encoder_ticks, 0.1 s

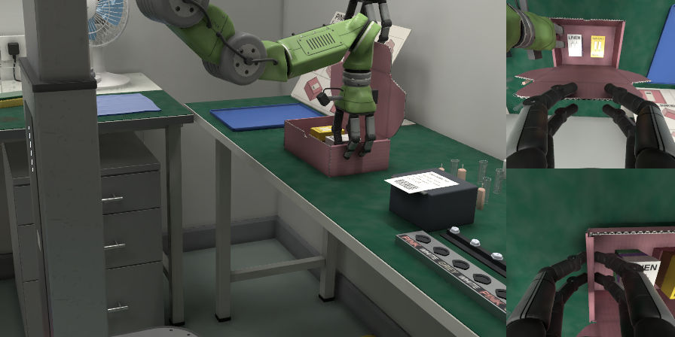R joints -11 -6 42 65 44 -124 -37, 490 -118 808, 0 0 -100, -2 100 0, 4, tips 19 -9 147, 18 10 146, -18 10 146, -18 -10 146. L joints -21 22 68 21 53 -140 -15, 586 13 1027, 4 0 -100, -2 100 0, 39, tips 19 27 146, 18 -27 146, -18 -27 146, -18 27 147. Torso joints 740. Base. Camera -285 -1436 1281, 36 88 -32, 93 -37 2
1923,1978,2521,2783,2544,634,1630,4,19,-9,147,18,10,146,-18,10,146,-18,-10,146,1815,2296,2820,2288,2648,458,1881,39,19,27,146,18,-27,146,-18,-27,146,-18,27,147,740,0,0,2048

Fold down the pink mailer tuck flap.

1923,1980,2515,2781,2539,641,1627,0,19,9,138,18,-14,134,-18,-14,134,-18,12,134,1810,2236,2799,2361,2594,522,1838,39,19,28,146,18,-28,146,-18,-28,146,-18,28,146,740,0,0,2048
